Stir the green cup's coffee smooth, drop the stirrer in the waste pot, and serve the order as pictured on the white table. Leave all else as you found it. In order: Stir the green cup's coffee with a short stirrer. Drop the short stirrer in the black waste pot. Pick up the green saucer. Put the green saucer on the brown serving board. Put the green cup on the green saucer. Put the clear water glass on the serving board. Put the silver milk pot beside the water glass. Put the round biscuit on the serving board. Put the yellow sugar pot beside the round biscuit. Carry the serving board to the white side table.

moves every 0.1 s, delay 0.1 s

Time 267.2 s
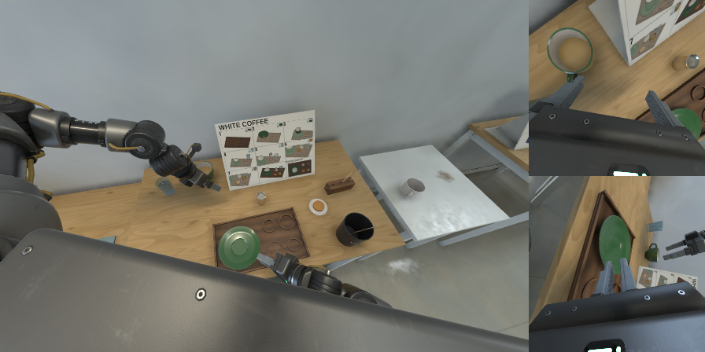C554 R495660283425550544457414526013e605636224 L439649357520593530583500445110e372554323 E511554

L475504552497490502500
L476504549497491502500
L482503537498493502500
L489502524499495501500
L495501511
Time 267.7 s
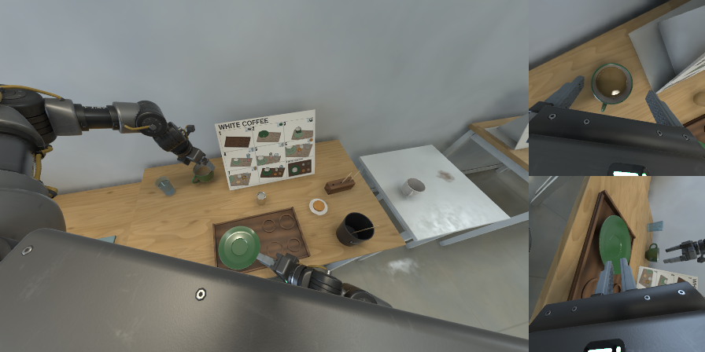C554 R495660283425550544457414526013e605636224 L429650378514595528590499457110e376554326 E511554

hold
hold
hold
L500500500
R503499503499502499500 L500503499
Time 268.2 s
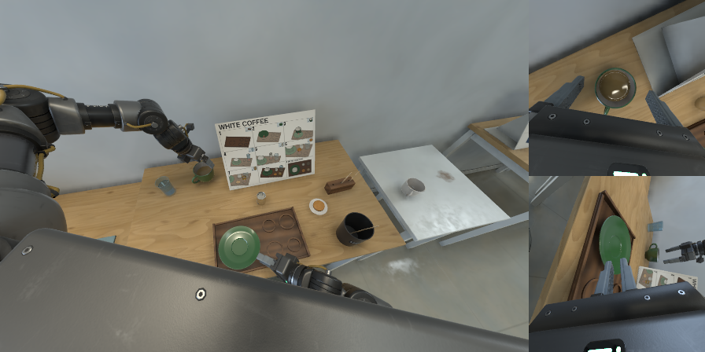C554 R495660283425550544457414526013e605636225 L429650379513595528591500458110e377554327 E511554

R508498508496504498500 L501509498
R518497516492508496500 L501519498
R529496526486513493500 L501528499
R534495531483515492500e522481567 L501530500
R531494530484513493500 L501523501e505509503
